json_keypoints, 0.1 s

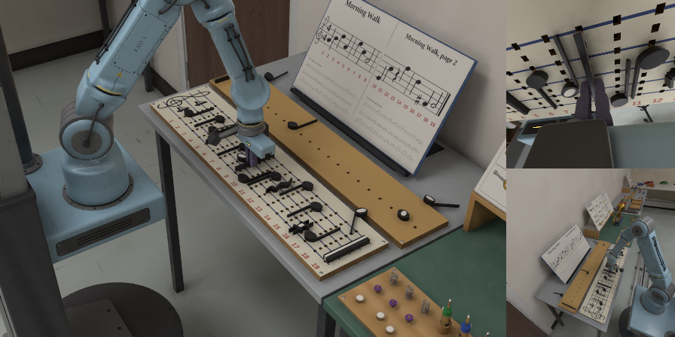R 409 -131 19, 0 -1 -100, 1 -100 1, 6. Base. Camera -312 -1283 1038, 42 67 -61, 84 -54 -1
{"arm": {"points": [408.6, -130.0, 139.4, 408.7, -117.8, 19.4, 408.8, -143.6, 19.5]}, "base": [0.0, 0.0, 0.000]}

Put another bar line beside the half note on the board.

{"arm": {"points": [408.6, -130.0, 134.1, 408.7, -120.7, 14.1, 408.8, -140.7, 14.2]}, "base": [0.0, 0.2, 0.000]}
